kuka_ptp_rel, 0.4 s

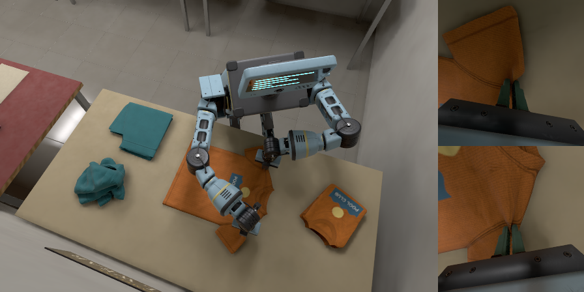R joints 130 24 -94 59 -85 90 -114, 670 -206 14, 0 0 -100, 51 86 0, 6. L joints 140 7 -99 108 101 -78 69, 396 -43 14, 0 -1 -100, 50 87 -1, 7. Torso joints 264. Base. Camera 860 -321 1239, -45 5 -89, 17 99 -3

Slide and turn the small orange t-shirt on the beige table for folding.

R: PTP_REL {A1 0.00, A2 0.05, A3 0.01, A4 0.07, A5 0.00, A6 -0.01, A7 0.01}
R: GRIP(7.7)
L: PTP_REL {A1 0.00, A2 -0.44, A3 0.02, A4 -0.47, A5 0.47, A6 -0.43, A7 -0.14}
L: GRIP(1.9)
